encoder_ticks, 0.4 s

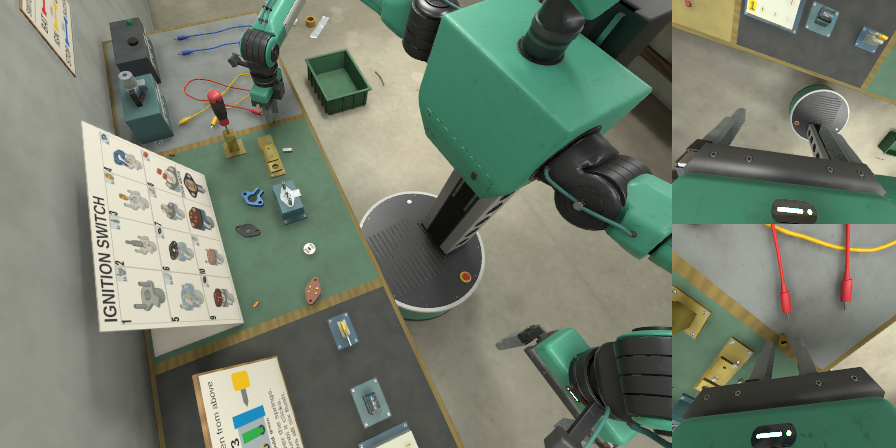R joints 92 84 -100 124 85 -82 86, 427 -424 31, 1 0 -100, -72 -70 -1, 29. L joints 9 105 13 126 116 -98 39, 371 422 255, 0 0 -100, 0 -100 0, 110. Torso joints 581. Base. Camera 631 279 765, -24 -37 -90, -87 49 3
3091,3005,905,3460,3013,1113,3028,29,2147,3245,2200,3481,3363,929,2487,110,581,0,0,2048

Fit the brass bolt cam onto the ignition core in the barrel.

3070,2999,895,3454,2997,1135,3014,10,2147,3245,2200,3481,3363,929,2487,110,581,0,0,2048
